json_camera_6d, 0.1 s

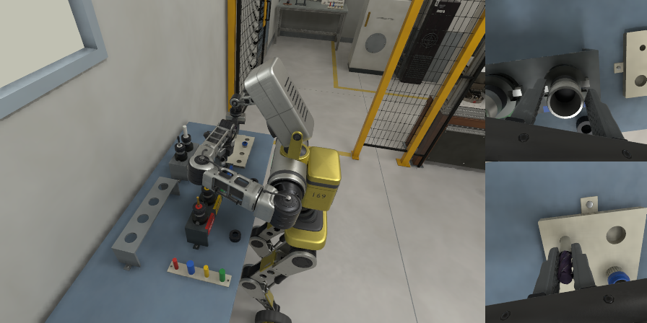R -43 -179 1599, -3 75 66, 99 11 -7, 15. L -100 3 1254, -15 69 71, 55 -54 64, 52. Base. Camera 980, 3 -75 -66
{"right": {"position": [-0.043, -0.179, 1.599], "rotation": [0.125, -0.650, 0.750, 0.992, 0.107, -0.072], "gripper": 0.015}, "left": {"position": [-0.100, 0.003, 1.254], "rotation": [-0.820, -0.486, 0.302, 0.552, -0.536, 0.639], "gripper": 0.052}, "base": [0.000, 0.000, 0.000]}

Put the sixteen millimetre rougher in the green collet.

{"right": {"position": [-0.043, -0.190, 1.589], "rotation": [0.125, -0.650, 0.750, 0.992, 0.107, -0.072], "gripper": 0.007}, "left": {"position": [-0.099, -0.008, 1.244], "rotation": [-0.820, -0.486, 0.302, 0.552, -0.536, 0.639], "gripper": 0.052}, "base": [0.000, 0.000, 0.000]}
